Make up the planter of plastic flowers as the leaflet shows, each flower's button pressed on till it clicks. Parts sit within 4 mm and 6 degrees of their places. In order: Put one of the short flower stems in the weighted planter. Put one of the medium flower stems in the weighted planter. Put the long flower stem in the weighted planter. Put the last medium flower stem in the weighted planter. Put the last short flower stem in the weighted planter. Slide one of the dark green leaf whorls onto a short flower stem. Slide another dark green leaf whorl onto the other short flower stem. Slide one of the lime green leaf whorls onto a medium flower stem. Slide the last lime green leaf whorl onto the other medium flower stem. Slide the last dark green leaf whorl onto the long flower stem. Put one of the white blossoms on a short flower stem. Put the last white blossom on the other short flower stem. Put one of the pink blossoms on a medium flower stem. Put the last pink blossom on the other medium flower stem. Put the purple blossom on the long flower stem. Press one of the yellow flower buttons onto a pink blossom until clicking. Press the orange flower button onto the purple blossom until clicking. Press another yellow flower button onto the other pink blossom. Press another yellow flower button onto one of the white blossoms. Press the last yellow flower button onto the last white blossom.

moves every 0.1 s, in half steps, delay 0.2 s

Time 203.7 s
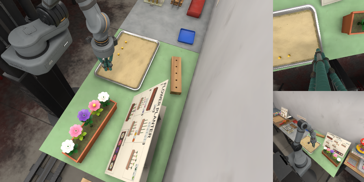C562 R462686383501600501515501401013e433564401

R486450401
R486450401
R485450402
R485452402
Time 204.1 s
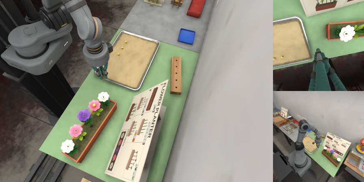C562 R459677365501600501515501401013e430561395

R485452402
R485450402
R486450401
R486454401
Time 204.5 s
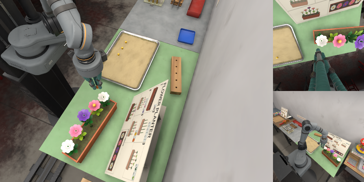C562 R456666344500600501515500401013e428560386

R485464398
R485472398
R486484410
R489494425
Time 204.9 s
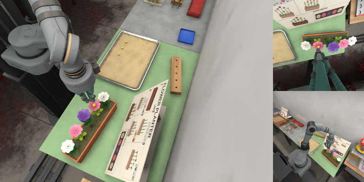C562 R452656320500600501515501401013e428562369

R494502450
R498508474
R497506489
R497502496
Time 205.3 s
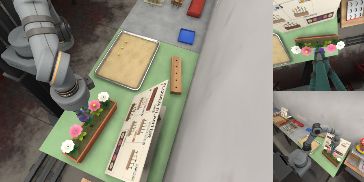C562 R450656308500600501515501401013e429564360

hold
hold
hold
hold
hold
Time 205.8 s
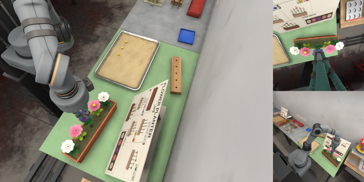C562 R450656308500600500515500401013e429564360

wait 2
R494502504
R488506510
R487512512
R489514508
R495516502
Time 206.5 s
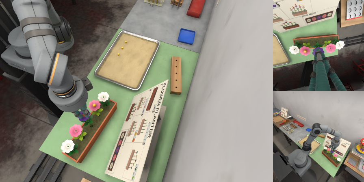C562 R448658309501600500515500401013e428563361

R500516500
R500514500e504510500
R500510500
R499508502
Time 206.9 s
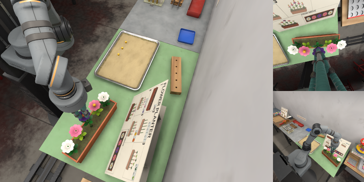C562 R447661310500600501515501401013e428564361

R500506500
R501500498
R500492500
R500490500
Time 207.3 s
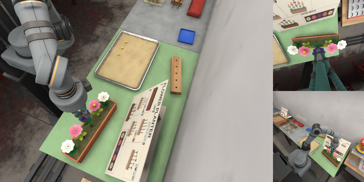C562 R447661310500600500515500401013e428565361

hold
hold
hold
hold
